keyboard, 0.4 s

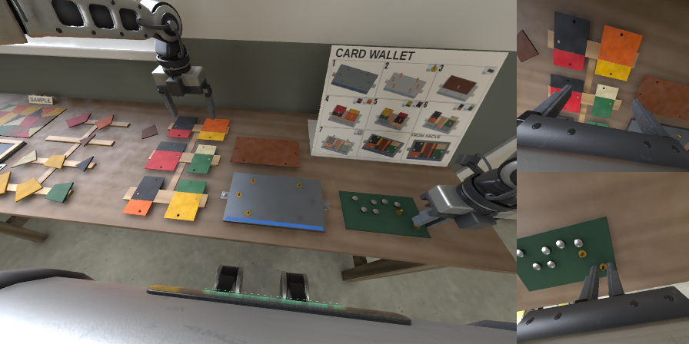R 395 400 146, 0 100 0, 99 0 -11, 15. L -192 309 439, 0 100 0, 99 0 -11, 106. Base. Head 5 54. Camera 433, 0 81 59, 100 0 0

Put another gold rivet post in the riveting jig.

R> f9 w1
